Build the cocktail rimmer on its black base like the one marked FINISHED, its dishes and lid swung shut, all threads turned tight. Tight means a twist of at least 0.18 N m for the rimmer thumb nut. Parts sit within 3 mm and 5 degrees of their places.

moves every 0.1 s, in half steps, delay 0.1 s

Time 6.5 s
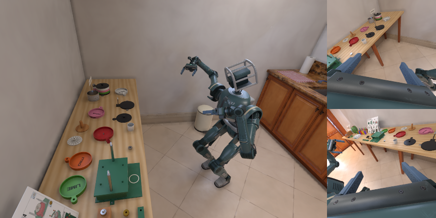C533 R567653648456543421417514554110e651674704 L588665505430549552571541557110e654705455

hold
R500494500 L500494500
R500482500e500482500 L500482500e500482500
R500466500e500464500 L500466500e500464500
R500452500e498456500 L500452500e498454500
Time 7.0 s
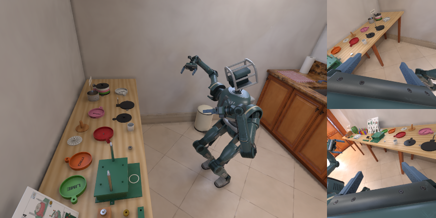C533 R567650648456543421417514554110e651672704 L588662505430549552571541557110e653704455

R500450500e496456500 L500450500e496450500
R500454500e498456500 L500454500e498454500
R500458500e500458500 L500458500e500458500
R500464500e504460500 L500464500e502464500
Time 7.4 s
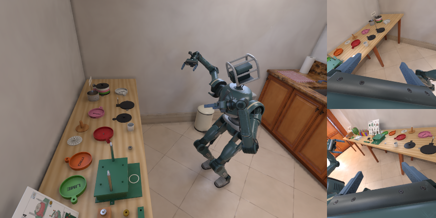C533 R567640648456543421417514554110e650663704 L588652505430549552571541557110e653693454

R500478500e506468500 L500476500e506474500
hold
L500500500
hold
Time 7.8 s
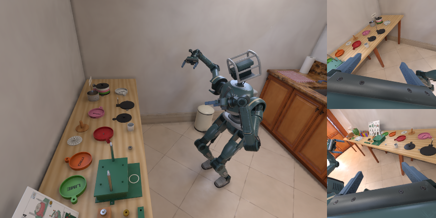C533 R567636648456543421417514554110e651656704 L588648505430549552571541557110e654688454

hold
R500498500
B501500500
B505501502
B511502505
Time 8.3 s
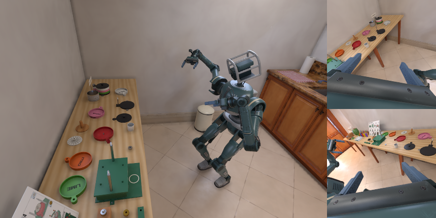C533 R567636648456543421417514554110e651656704 L588648505430549552571541557110e653688454

B518503508
B525504510
B531506513
B536507515
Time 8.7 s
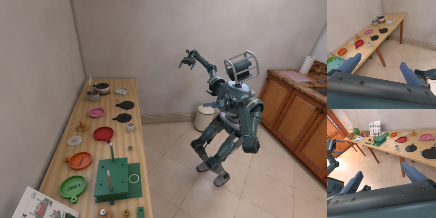C533 R558636641458543420416514552110e642656699 L583648498429549550570541559110e650688450

B541508517
B547508519
B551509522
B555511523
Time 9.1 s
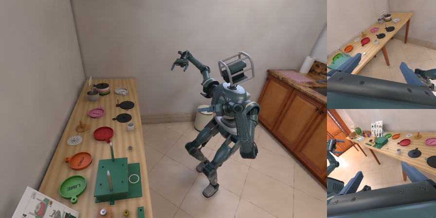C533 R539636624462543418413514547110e621656687 L572648482426549546566541562110e642688439

B559512525
B563512526
B566512528
B568513528
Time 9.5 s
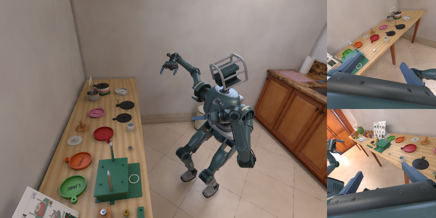C533 R514636598469543415409514540110e592656668 L557648459423549541561541567110e631688422

B569514529
B571514530
B572514531
B571514530
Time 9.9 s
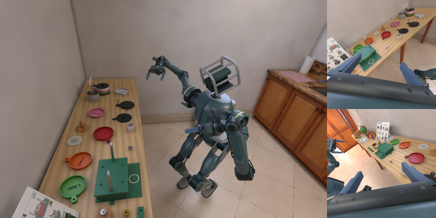C533 R488636565477543413406514532110e559656643 L543648431419549534555541573110e620688401

B571514530
B570514529
B568514528
B566513528
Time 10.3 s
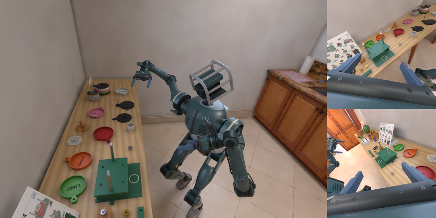C533 R467636534484543411404514524110e528656614 L533648405417549527549541577110e611688379

B564512527
B560511525
B557511524
B552510522
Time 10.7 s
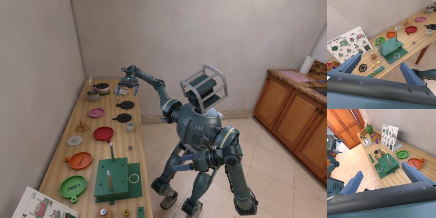C533 R448636501491543410402514516110e503656585 L524648378415549520543541580110e604688358

B547509520
B543508518
B537507516
B531506513
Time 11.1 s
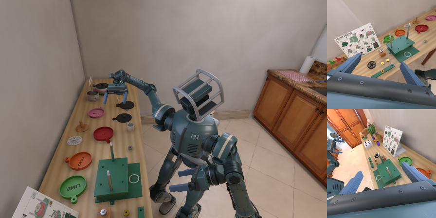C533 R434636472497543410401514510110e485656562 L519648354414549514537541583110e601688342

B526505510
B520503508
B513502506
B507501503
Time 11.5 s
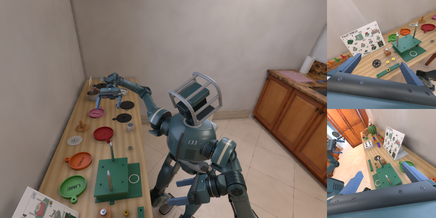C533 R429636459500543410401514507110e476656549 L517648344414549512535541584110e599688333

hold
hold
hold
R492510492502498500490
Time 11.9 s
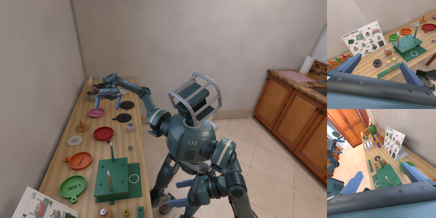C533 R429636458500543410401514506110e475656547 L517648343413549512534541584110e599688331

R479524483504496502500
R463542469506492502500
R453556457508488502500
R444568450508486504500
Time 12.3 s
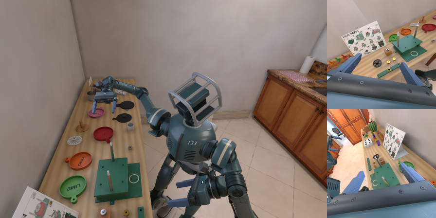C533 R423642453504546411401513502100e470656546 L517648343413549511534541584110e599688331

R444572446508486504500
R448574444510488504500
R452578441510488506500
R454578441508486506500
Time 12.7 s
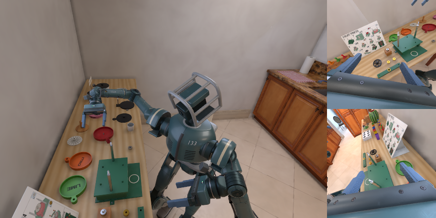C533 R411658441512552416401510493100e456657538 L517648343413549511534541584110e599688331

R458578439508486506500
R462578437510488506500
R466578437508488506500
R470580437508488506500
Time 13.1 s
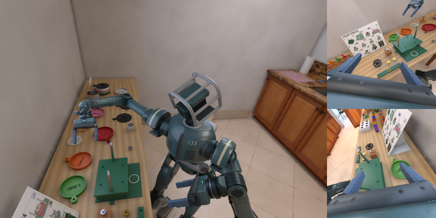C533 R402676427518559421402507483100e443661527 L517648343413549511534541584110e599688331

R472582435508488506500
R476582435508488506500
R478580435508488506500
R482580433506488508500
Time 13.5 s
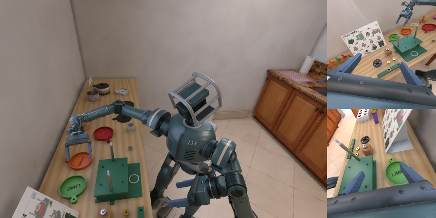C533 R397694413523564427404504473100e433668513 L517648343413549511534541584110e599688331

R484582432506488508500
R488578436506490506500
R490570440506490506500e484524432
R493552456504494506500
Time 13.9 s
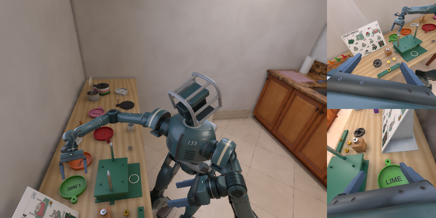C533 R394709400526568432406502465100e427676496 L517648343413549511534541584110e599688331

R495530472502496504500
R498516488
R498508494
hold
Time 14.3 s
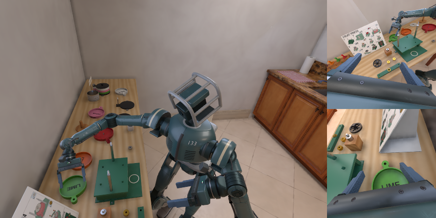C533 R393717393527571435408500462100e425679488 L517648343414549511534541584110e599688331

hold
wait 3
R502510492500498500460
R501524484500498500460
R503540474502498500460
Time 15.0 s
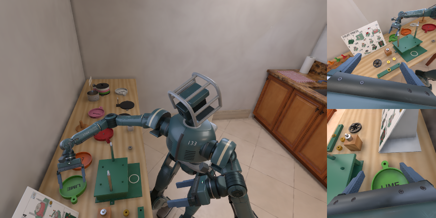C533 R393717393527570434408500462100e425679487 L517648343413549512534541584110e599688331

R503546470500496500460
R505548468500496500464
R505546470
R505538474
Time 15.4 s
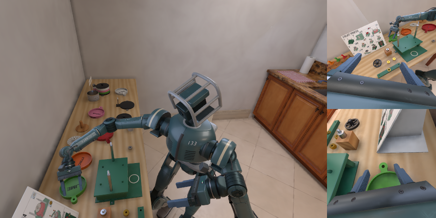C533 R393726387529571435409500459069e425684480 L517648343413549512534541584110e599688331

R505530480
R505524484
R506520488
R504512492
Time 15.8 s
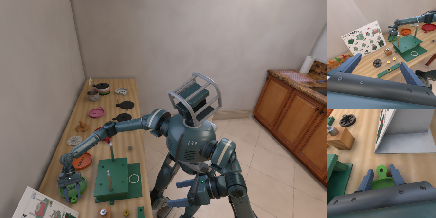C533 R395734382529571436409500459046e426687475 L517648343413549511534541584110e599688331

hold
R500500500
R500500500
hold
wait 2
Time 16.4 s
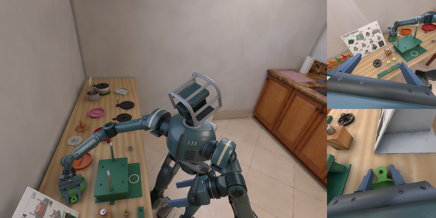C533 R395736381529571436409500459046e426687474 L517648343413549512534541584110e599688331

R500500500500498500460
R500500500500498500460
R500500500500500500460
R500500500500502500463
hold
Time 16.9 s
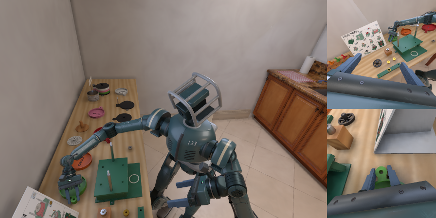C533 R395736380530571436409500458030e426688474 L517648343413549512534541584110e599688331

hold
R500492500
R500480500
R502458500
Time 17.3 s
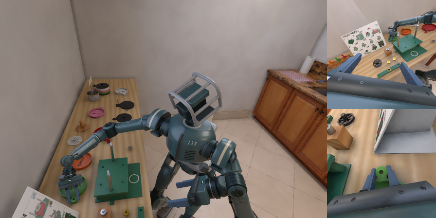C533 R395736381529571436409500459029e426687474 L517648343413549512534541584110e599688331

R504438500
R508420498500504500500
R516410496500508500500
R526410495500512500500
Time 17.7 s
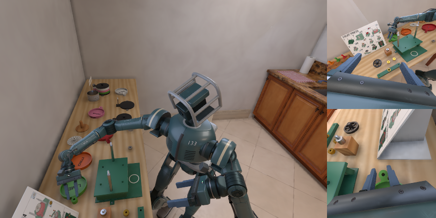C533 R396723380528571435408500460028e425683477 L517648343413549512534541584110e599688331

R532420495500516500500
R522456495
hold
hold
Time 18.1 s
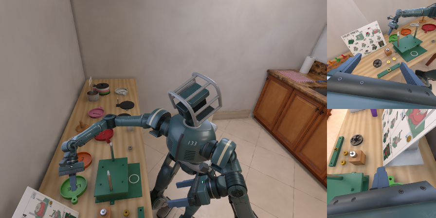C533 R402707379522571433405499469000e424677483 L517648343413549512534541584110e599688331

hold
hold
R494506508500498500540
R487514516500496500540
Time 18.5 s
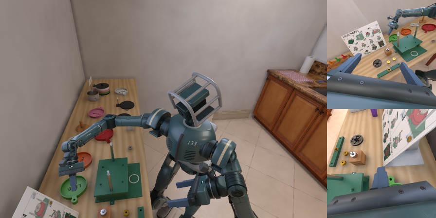C533 R402708379522571433405500468000e424677482 L517648343413549512534541584110e599688331

R479518523500494500540
R477520525500494500540
R475522527500494500540
R475524529500494500540
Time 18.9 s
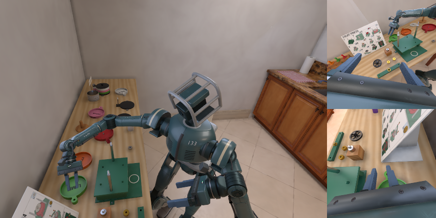C533 R397712384525571434406500465032e424678483 L517648343413549512534541584110e599688331

R475524527498494500540
R477524527500494500540
R481518523500494500540
R487512516500494500537
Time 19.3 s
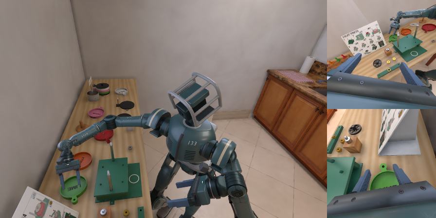C533 R392717390528571435408500460068e425680484 L517648343413549512534541584110e599688331

R492508508
R496506504
hold
hold
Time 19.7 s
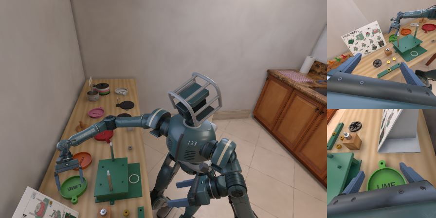C533 R390718392530571436409500458099e425680483 L517648343413549511534541584110e599688331

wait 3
R502508494500500500460
R508520486500500500460
R513536476500500500460
R515544470500502500460
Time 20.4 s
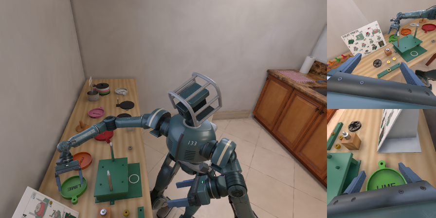C533 R391721391529571436409500458089e425681482 L517648343413549512534541584110e599688331

R515544468500502500466
R513542472
R511536476
R509530480
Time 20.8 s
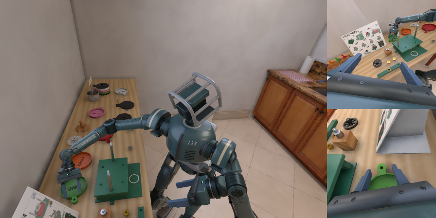C533 R394730384529571435409500459053e425685478 L517648343413549511534541584110e599688331

R507524484
R506518488
R504510494
R500504498
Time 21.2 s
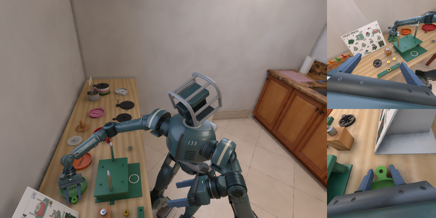C533 R396735380529571435409500459046e426688475 L517648343413549511534541584110e599688331

hold
hold
R500500500
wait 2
R500500500500500500460
R500500500500500500460
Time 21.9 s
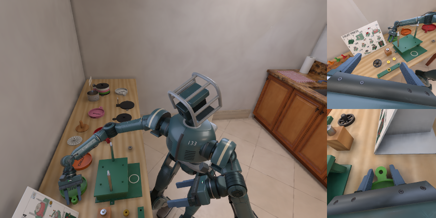C533 R396736380529571435409500459046e426688474 L517648343413549512534541584110e599688331

R500500500500500500460
R500500500500500500466
hold
hold
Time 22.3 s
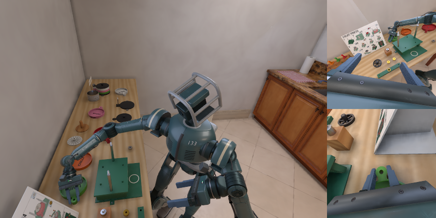C533 R396736380529571435409500459029e426688474 L517648343413549512534541584110e599688331

R500496500
R500486500
R500474500
R500464500
R502450500
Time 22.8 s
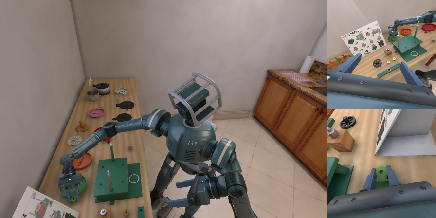C533 R396733380529571435409500459029e426687475 L517648343413549512534541584110e599688331

R502434500
R508420498500504500500
R518414497502510500500
R532414495502516500500
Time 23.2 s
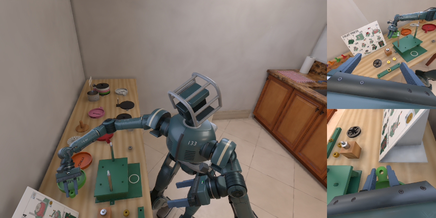C533 R397720380528571435408500460029e425682477 L517648343413549512534541584110e599688331

R542418493500522500500
R544428493500522500500
R540440493500520500500
R530456495500516500500e501478518
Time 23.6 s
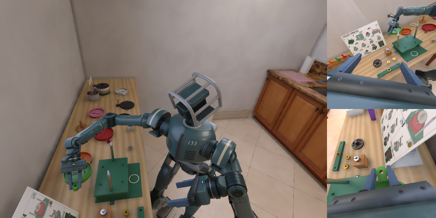C533 R406700378517571432403500476029e424675484 L517648343413549512534541584110e599688331

R520472497500512500500e500484512
R510484500e500490506
R506492498500502500500
hold
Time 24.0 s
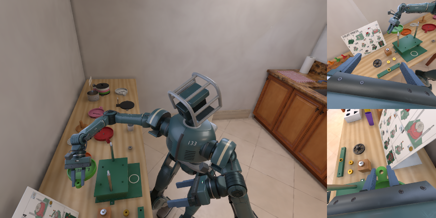C533 R409695378511571430401499483029e424672487 L517648343413549512534541584110e599688331

hold
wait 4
B499499499
B497497498
B494494495
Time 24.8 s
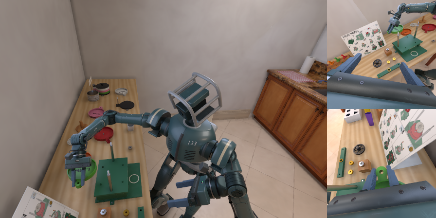C533 R410695378511571430401499484029e424672487 L517648343413549512534541584110e598688331

B491490493
B487487490
B484484488
B481481485
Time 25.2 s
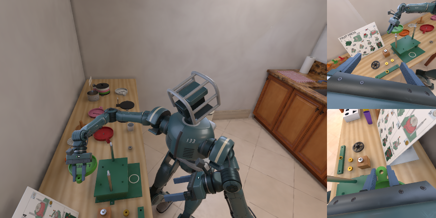C533 R407695386510571430401499486029e424672495 L514648349414549513536541584110e595688336

B478478483
B475475481
B473473479
B471471477
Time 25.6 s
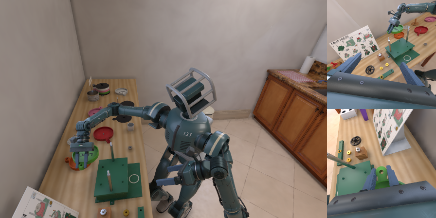C533 R403695403507571430401499490029e425672514 L508648362414549517540541582110e588688347

B469469476
B467467475
B465466473
B464465472
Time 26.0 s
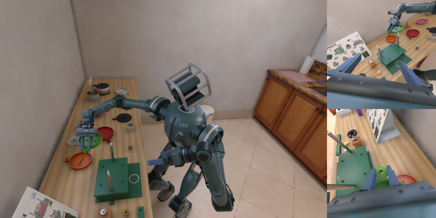C533 R398695437501571429400499498029e428672543 L499648387416549524546541579110e578688364

B463463471
B462462471
B461462470
B461462470
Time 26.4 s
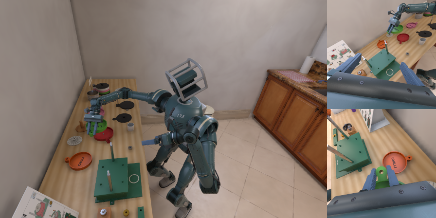C533 R395695468496571429400499506029e434672576 L492648411418549530552541575110e568688384

B462462470
B462463471
B462463471
B463464472
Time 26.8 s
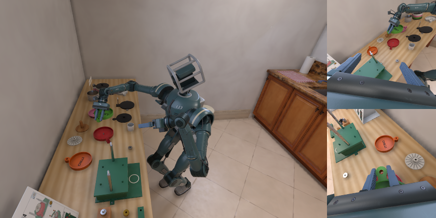C533 R395695511488571430401499516029e443672610 L486648444422549538559541569110e559688407

B465466473
B467467474
B468468475
B470470477
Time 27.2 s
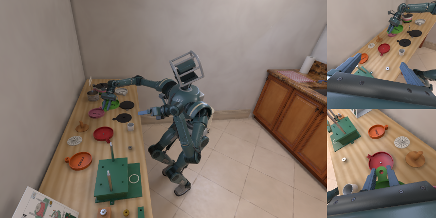C533 R398695546483571431403499524029e455672640 L483648471425549545565541564110e553688428

B472473479
B475475481
B478477482
B481480485
